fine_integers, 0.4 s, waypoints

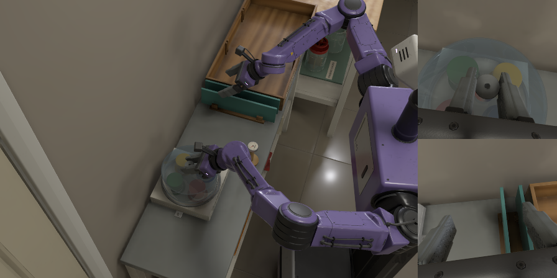R 545 -332 187, 72 -13 -68, -18 -98 0, 94. L 645 -13 136, 74 -20 -64, -26 -97 0, 32. Camera 490 764 1395, 6 -57 -82, -100 -10 -1
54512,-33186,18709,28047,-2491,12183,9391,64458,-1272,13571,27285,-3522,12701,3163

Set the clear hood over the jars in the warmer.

54425,-33231,18756,28124,-2436,12249,9390,64459,-1271,12571,27281,-3516,12717,2126
